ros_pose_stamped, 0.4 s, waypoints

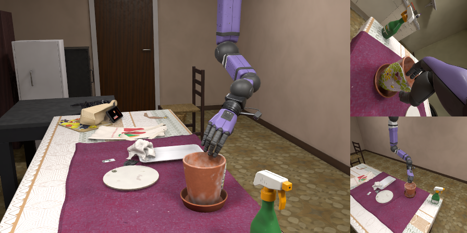R 355 153 153, 25 -29 -92, 93 34 14, 45, tips 15 18 122, 21 77 123, 4 78 123, -12 78 119, -28 79 107. Base. Camera 1233 679 536, -76 -60 -25, -62 79 -1
pose: {position: {x: 0.3548, y: 0.1532, z: 0.1534}, orientation: {x: 0.571, y: 0.798, z: -0.047, w: 0.189}}
gripper: {position: 0.0447}
thumb: {thumb_x: 0.0153, thumb_y: 0.0180, thumb_z: 0.1224}
index: {index_x: 0.0211, index_y: 0.0774, index_z: 0.1228}
middle: {middle_x: 0.0043, middle_y: 0.0780, middle_z: 0.1226}
ring: {ring_x: -0.0123, ring_y: 0.0777, ring_z: 0.1195}
little: {little_x: -0.0277, little_y: 0.0794, little_z: 0.1069}
base: {forward: 0.0000, left: 0.0000, turn_left: 0.000}

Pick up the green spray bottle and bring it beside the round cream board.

pose: {position: {x: 0.3534, y: 0.1554, z: 0.2202}, orientation: {x: 0.571, y: 0.797, z: -0.048, w: 0.189}}
gripper: {position: 0.0448}
thumb: {thumb_x: 0.0153, thumb_y: 0.0179, thumb_z: 0.1223}
index: {index_x: 0.0210, index_y: 0.0778, index_z: 0.1227}
middle: {middle_x: 0.0050, middle_y: 0.0785, middle_z: 0.1225}
ring: {ring_x: -0.0123, ring_y: 0.0779, ring_z: 0.1195}
little: {little_x: -0.0276, little_y: 0.0799, little_z: 0.1070}
base: {forward: -0.0002, left: -0.0002, turn_left: 0.000}
